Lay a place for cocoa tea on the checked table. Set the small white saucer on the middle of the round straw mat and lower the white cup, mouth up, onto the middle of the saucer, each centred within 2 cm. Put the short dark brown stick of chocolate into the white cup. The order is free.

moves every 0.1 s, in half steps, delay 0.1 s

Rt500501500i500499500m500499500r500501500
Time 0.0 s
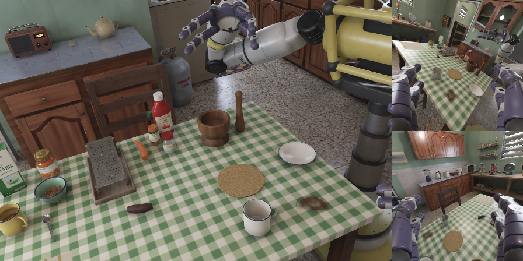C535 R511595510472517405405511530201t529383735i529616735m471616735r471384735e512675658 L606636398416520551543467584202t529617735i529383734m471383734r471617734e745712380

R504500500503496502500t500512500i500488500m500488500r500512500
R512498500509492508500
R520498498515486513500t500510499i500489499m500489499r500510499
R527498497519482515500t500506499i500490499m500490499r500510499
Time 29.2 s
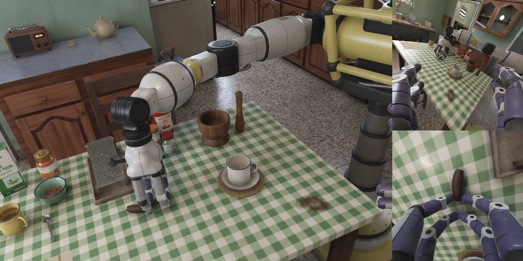C535 R449702436508599485491516598020t530479734i529524734m471512734r471492734e516624541 L605636398416520551543467584202t529617735i529383734m471383734r471617734e745712380

R500442500498504499500
R499430502496508495500
R498430503493516489500
R498434503491524483500
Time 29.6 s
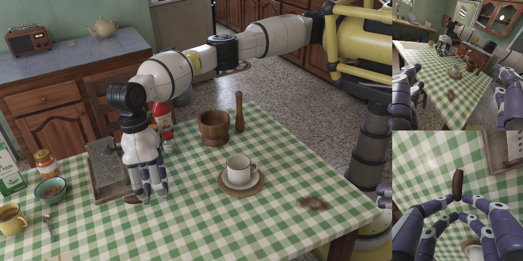C535 R449688437511598481499519598020t530479734i529524734m471512734r471492734e515618542 L606636398416519551543467584202t529617735i529383734m471383734r471617734e745712380

R501438503488526481500
R504436505488528481500
R511438509488528481500
R518438508486528480500
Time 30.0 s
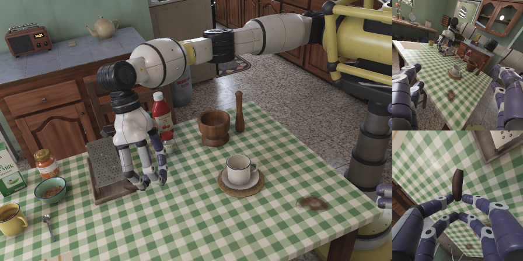C535 R450674437518594470523526594020t530479734i529524734m471512734r471492734e510614551 L606636398416519550543467584202t529617735i529383734m471383734r471617734e745712380

R526442510484526479500
R532448513484526479500
R539456516484526479500
R549464519485526478500e465518606
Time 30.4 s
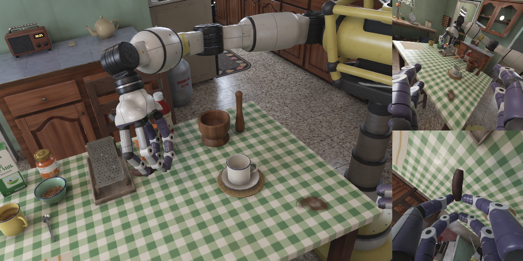C535 R457662439521587456546531583020t530479734i529524734m471512734r471492734e501615572 L606636398416519550543467584202t529617735i529383734m471383734r471617734e745713380

R557472521485526478500
R562480521483524477500
R562492521483524477500
R562498521483524477500
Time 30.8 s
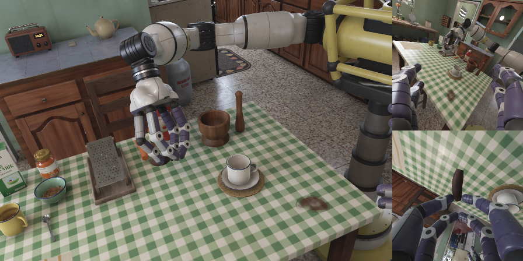C535 R470657442521579443567531567019t530479734i529524734m471512734r471492734e495620596 L606636398416519550543467584202t529617735i529383734m471383734r471617734e745713380

R564500521485524478500
R566502522485524478500
R566504522486524476500
R566504522485524478500
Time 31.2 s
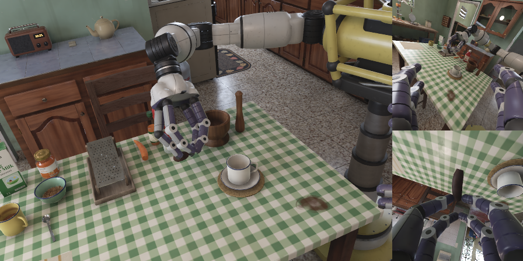C535 R484656446518570430584526547019t530479734i529524734m471512734r471492734e494626616 L606636398416519550543467584202t529617735i529383734m471383734r471617734e745712380

R567504520485524478500
R569506521485524478500e508514576
R567506520487524479500
R569506521487524479500
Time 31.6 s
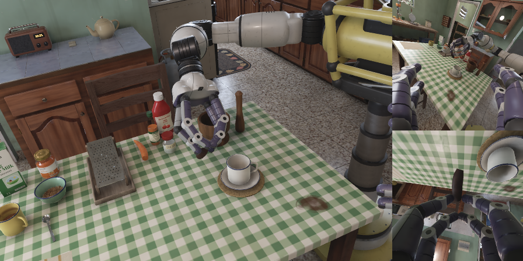C535 R497656450511560421595517526019t530479734i529524734m471512734r471492734e495628633 L606636398416520550543467584202t529617735i529383734m471383734r471617734e745713380

R570504519486524480500
R567508520488522481500
R564510518489520482500
R557506517490518485500
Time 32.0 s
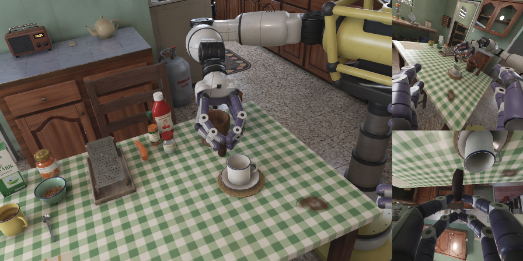C535 R511657454502551414600506505019t530479734i529524734m471512734r471492734e498630643 L606636398416519551543467584202t529617735i529383734m471383734r471617734e745713380

R546508512493510489500
R537512507497504494500e502506508
R519508504
R508502502
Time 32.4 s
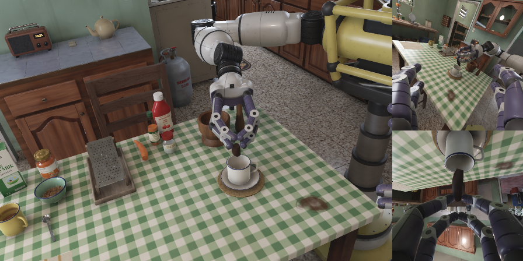C535 R519658456498547412600501498019t530479734i529524734m471512734r471492734e498632645 L606636398416519551543467584202t529617735i529383734m471383734r471617734e745712380

R502502501501496498500
hold
hold
R500518500
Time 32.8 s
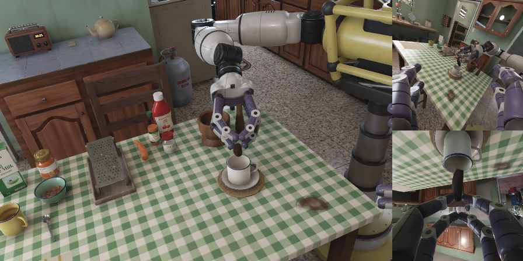C535 R519658456500547412600500500019t530479734i529524734m471512734r471492734e498632645 L606636398416520551543467584202t529617735i529383734m471383734r471617734e745712380

R498540499
R498554499
R500556500e502524504
R499552502e503522502
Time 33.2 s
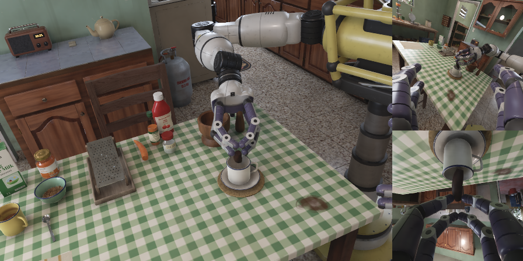C535 R519667456500548412600500500019t530479734i529524734m471512734r471492734e498635645 L606636398416520551543467584202t529617735i529383734m471383734r471617734e745712380

R499546502e502518504
R500534500e501512503
R502524501
R502514501
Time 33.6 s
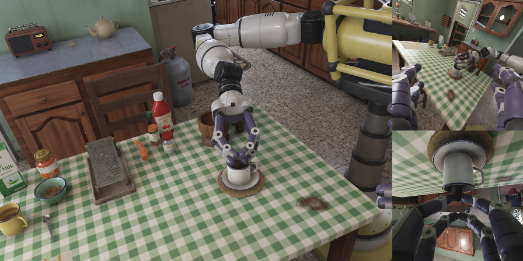C535 R519677456500547412600500500019t530479734i529524734m471512734r471492734e499640646 L606636398416520551543467584202t529617735i529383734m471383734r471617734e745712380

hold
hold
Rt500505498i500491497m500491496r500510496
Rt500502499i500497499m500497499r500503499
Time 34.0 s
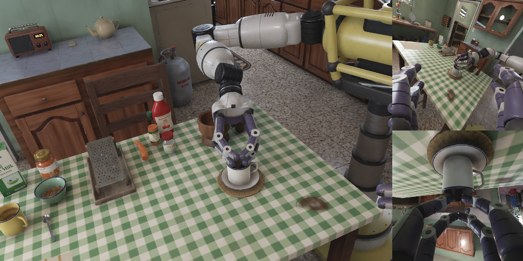C535 R519677456500548412600500500020t530478734i529524734m471512734r471492734e499640646 L606636398416520551543467584202t529617735i529383734m471383734r471617734e745712380

Rt500499500i500501500m500501500r500499500
Rt500497500i500503500m500503500r500497500
Rt500495500i500505500m500505500r500495500
Rt500485500i500516500m500519500r500477500
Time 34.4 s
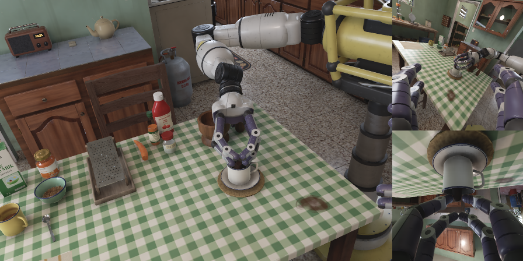C535 R519677456500548412600500500026t530475734i529526734m471515734r471488735e499640646 L606636398416520551543467584202t529617735i529383734m471383734r471617734e745712380

Rt500489500i500517500r500478500
Rt500496500i500510501
Ri500499501m500505500
Ri500493500m500502500
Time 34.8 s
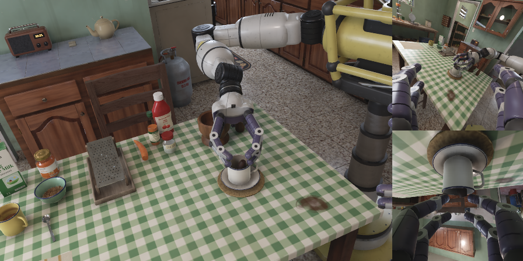C535 R519677456500548412600500500049t530466734i529541735m471533734r471467735e499640646 L606636398416520551543467584202t529617735i529383734m471383734r471617734e745712380

Ri500493500
hold
hold
R499474502t500489500i500511500m500511500r500488500
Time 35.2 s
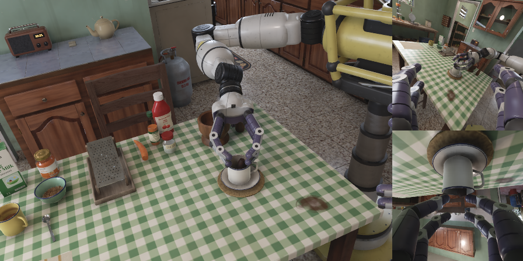C535 R519677456500548412600500500042t530466734i529534735m471534734r471467735e499640646 L606636398416520551543467584202t529617735i529383734m471383734r471617734e745712380

R500446509502502501500t500488500i500512500m500512500
R498428531513502501500r500490500
R501426551523500499500e501424510
R504440566530498501500
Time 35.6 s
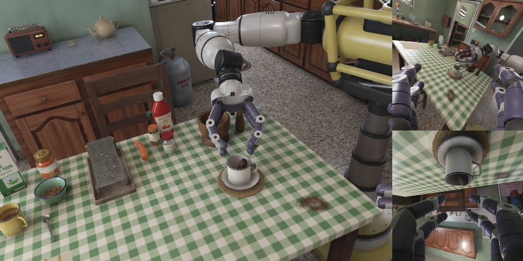C535 R519666461499552415600500498065t530454735i529545735m471545734r471455735e499635648 L605636398416519551543467584202t529617735i529383734m471383734r471617734e745712380

R503454571530498501500
R501468563526498499500
R500476544522498498500
R502486522
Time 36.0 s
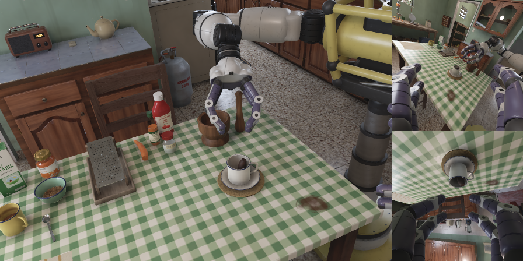C535 R519656476499568426600501499066t530454734i529546735m471545734r471454735e500621652 L606636398416519551543467584202t529617735i529383734m471383734r471617734e745712380

hold
hold
hold
hold
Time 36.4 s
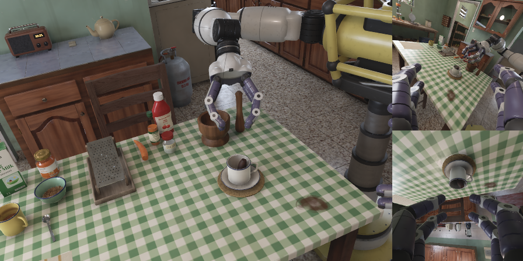C535 R519656477500569428600500500066t530454734i529546735m471545734r471454735e500620652 L606636398416520551543467584202t529617735i529383734m471383734r471617734e745712380

hold
hold
hold
hold
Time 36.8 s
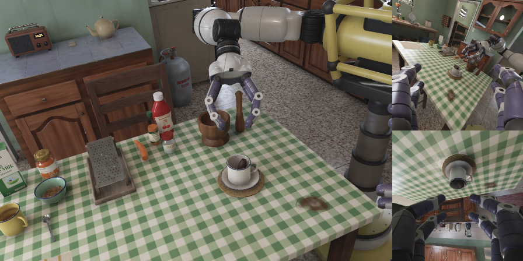C535 R519656477499570428600500500066t530454734i529546735m471545734r471454735e500620652 L606636398416520551543467584202t529617735i529383734m471383734r471617734e745712380

hold
hold
hold
hold
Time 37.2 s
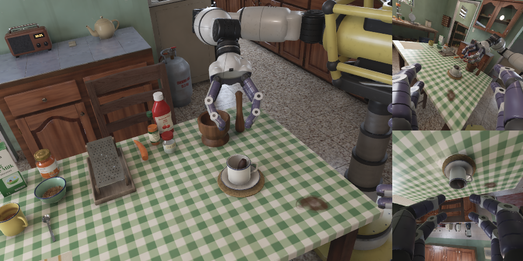C535 R519656477499570428600500500066t530454734i529546735m471545734r471454735e500620652 L606636398416520551543467584202t529617735i529383734m471383734r471617734e745712380

hold
hold
hold
hold
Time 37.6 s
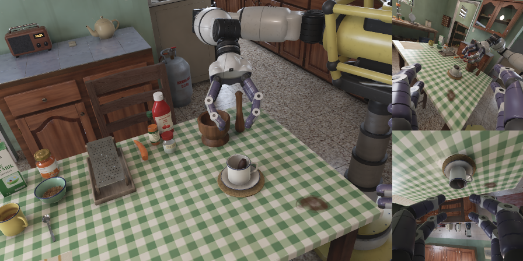C535 R519656477499570428600500500066t530454734i529546735m471545734r471454735e500620652 L606636398416520551543467584202t529617735i529383734m471383734r471617734e745712380

done
